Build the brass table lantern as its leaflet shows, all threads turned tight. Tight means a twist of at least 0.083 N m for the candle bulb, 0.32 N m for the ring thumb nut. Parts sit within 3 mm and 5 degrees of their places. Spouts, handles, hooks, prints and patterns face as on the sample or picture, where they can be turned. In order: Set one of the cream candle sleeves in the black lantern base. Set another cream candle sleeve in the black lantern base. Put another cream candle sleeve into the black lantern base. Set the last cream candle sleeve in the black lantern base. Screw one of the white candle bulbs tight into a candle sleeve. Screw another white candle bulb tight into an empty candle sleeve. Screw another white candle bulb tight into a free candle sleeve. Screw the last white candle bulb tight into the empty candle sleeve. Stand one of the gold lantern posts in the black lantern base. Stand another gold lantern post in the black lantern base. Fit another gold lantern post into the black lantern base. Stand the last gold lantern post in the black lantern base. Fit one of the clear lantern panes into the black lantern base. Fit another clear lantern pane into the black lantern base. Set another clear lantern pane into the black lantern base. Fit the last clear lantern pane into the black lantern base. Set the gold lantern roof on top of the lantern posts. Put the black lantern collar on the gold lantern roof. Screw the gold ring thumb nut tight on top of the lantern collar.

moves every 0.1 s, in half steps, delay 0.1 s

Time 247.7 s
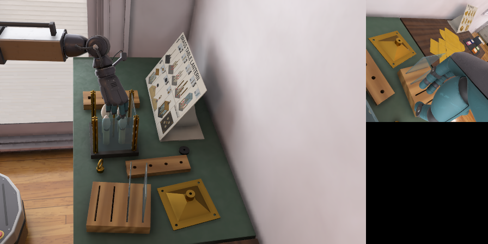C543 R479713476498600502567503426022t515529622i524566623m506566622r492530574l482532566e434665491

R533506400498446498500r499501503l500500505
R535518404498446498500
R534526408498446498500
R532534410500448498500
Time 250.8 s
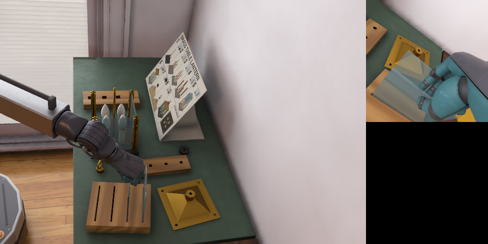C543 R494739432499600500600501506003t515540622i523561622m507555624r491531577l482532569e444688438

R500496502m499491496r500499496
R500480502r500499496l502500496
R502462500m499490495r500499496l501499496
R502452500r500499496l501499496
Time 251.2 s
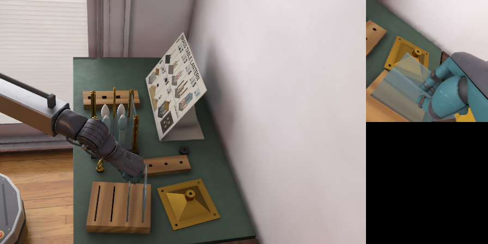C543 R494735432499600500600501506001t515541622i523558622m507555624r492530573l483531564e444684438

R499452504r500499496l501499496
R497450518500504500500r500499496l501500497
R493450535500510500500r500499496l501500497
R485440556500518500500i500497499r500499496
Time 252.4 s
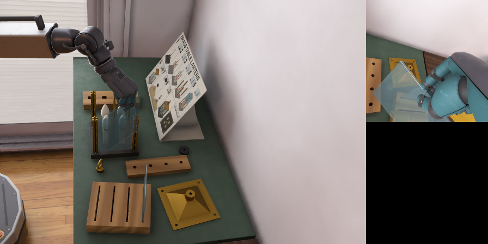C543 R482691475499600499590500456000t516541622i523559622m507554623r492528564l483531557e432647487

R473428599500542502500t499511495
R473430601500546500500
R472436603502548500500
R472444603502550502500
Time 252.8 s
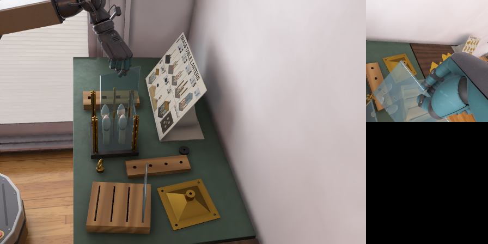C543 R476675497500600500569500428000t516541622i523559622m507554623r492528564l483531557e430633513

R475452601500550502500
R477474598500542502500t498510496
R478498590502532502500
R482526582502522502500
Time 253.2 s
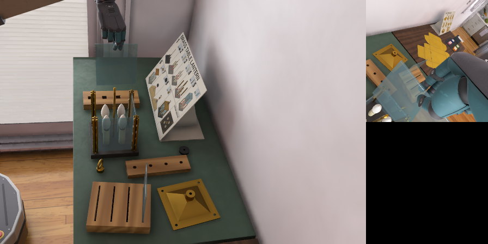C543 R470669518500600499543499410000t516541622i523559622m507553623r492528564l483531557e432628536

R485550575501514504500
R489568559501508504500
R495574544500504502500
R498564528500502500500
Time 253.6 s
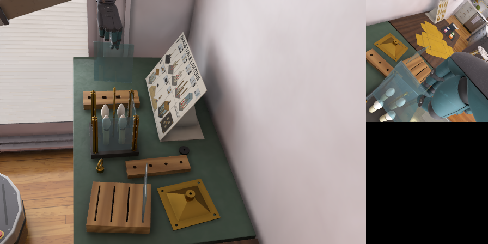C543 R467682532499600499535499406000t516541622i523559622m507554623r492528564l483531557e431639549

R498546514m499492497
R497522504
R500506500
hold
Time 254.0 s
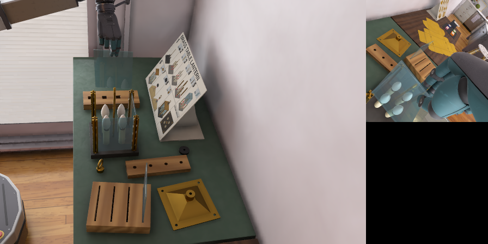C543 R466688534499600499535499406000t516541622i523559622m507553624r492528564l483531557e431645551

hold
hold
hold
R503500496
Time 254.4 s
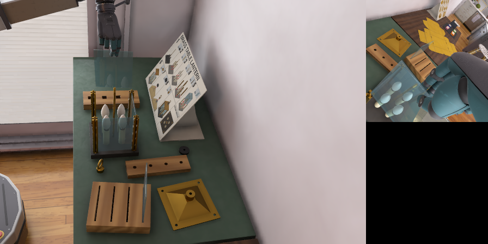C543 R466688534499600499535500406000t516541622i523559622m507553624r492528564l483531557e431644551

hold
hold
hold
R500502498500498500500
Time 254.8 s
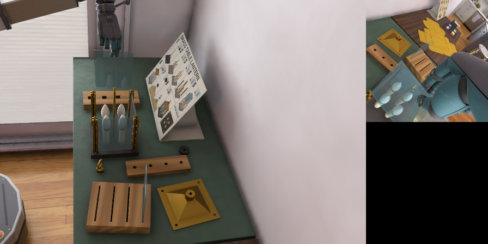C543 R467688533499600499535500406000t516541622i523559622m507553624r492528564l483531557e431644550

R499502496500496500500t497509496m499492496
R499504496500492500500
R499506494500490500500
R497506491500490500500
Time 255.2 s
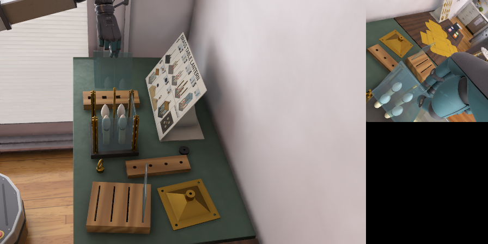C543 R466689532499600499540500408000t515541622i523559622m506553624r492528564l483531557e429646549

R497504493502490500500
R499506496502492500500
R500506498
R502508498
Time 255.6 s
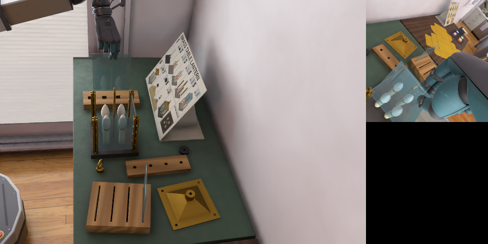C543 R465691532499600500545500411000t515541622i523559622m506553624r492528564l483531557e427647547

R502508500
R502506500
R500506500
R500506498
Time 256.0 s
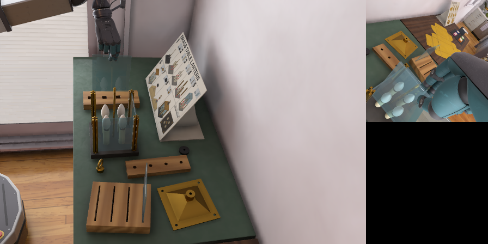C543 R466692532499600500545500411000t515541622i523559622m506553624r492528564l483531557e427648547

R502506498
R502506498
hold
R500502500
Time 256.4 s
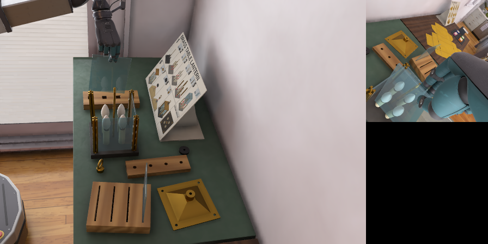C543 R466693531499600500545500411000t515540622i523559622m506553624r492528564l483531557e427649547

hold
hold
R502492498498500500500
R504484499t499510497i499496499m499494497
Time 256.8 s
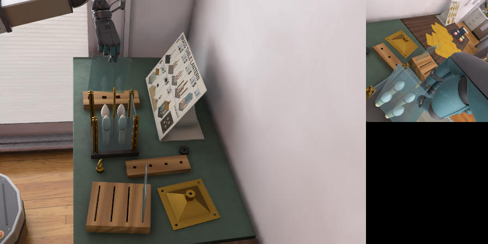C543 R466693531499600499545500411000t515540622i523559622m506553624r492528564l483531557e427648547

R502482500
R502486500
R502490500
R502490498
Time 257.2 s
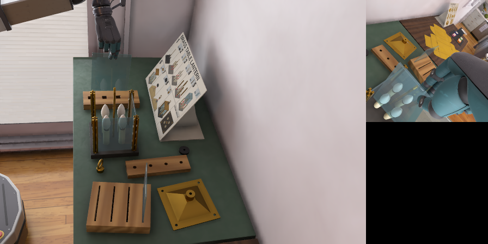C543 R466690532499600499545500411000t515541622i523559622m506553624r492528564l483531557e427646547

hold
hold
hold
hold
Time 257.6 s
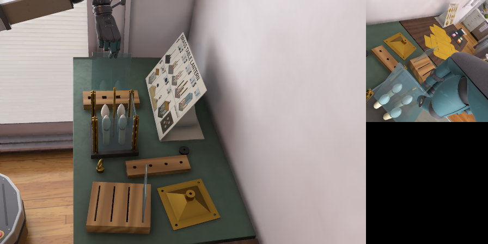C543 R466689531499600499545500411000t515541623i523559622m506553624r492528564l483531557e427645547

R504500501
R506500503
R510500503
R512498504
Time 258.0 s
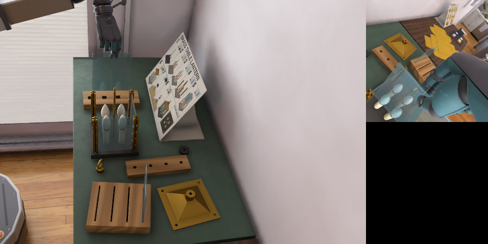C543 R467689532499600499545499411000t515541623i523559622m506553624r492528564l483531557e428645548

R512498502500498500500
R508500501
R504500501
hold
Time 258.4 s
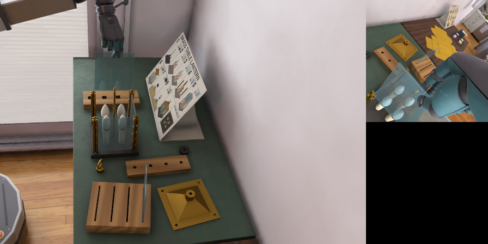C543 R468689533499600499546499411000t515541623i523559622m506553624r492528564l483531557e430645548

hold
hold
R502500498
R502502498
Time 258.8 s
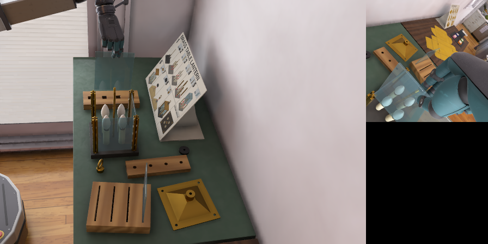C543 R468689533499600499546499411000t515541623i523559622m506553624r492528564l483531557e430645548

R502504498
R500504498
R500504498
R502504498
